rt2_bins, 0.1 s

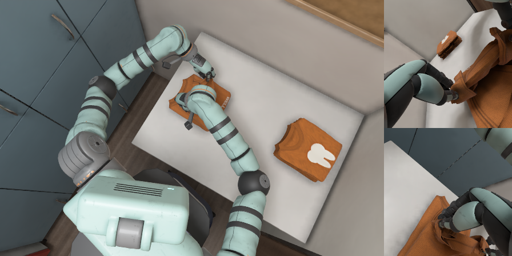R 395 193 87, 5 -22 -97, -3 98 -22, 0, tips 10 32 105, 18 39 104, 4 42 104. L 528 224 88, 6 -22 -97, -26 94 -23, 0, tips 13 -31 105, 18 -45 106, 4 -42 106. Base. Camera 171 -40 1146, 17 16 -97, 69 -73 0

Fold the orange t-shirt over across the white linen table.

0 127 132 123 126 128 127 254 128 128 128 128 128 128 128 128 128 127 133 123 125 128 128 255 128 128 128 128 128 128 128 128 128 128 128 128
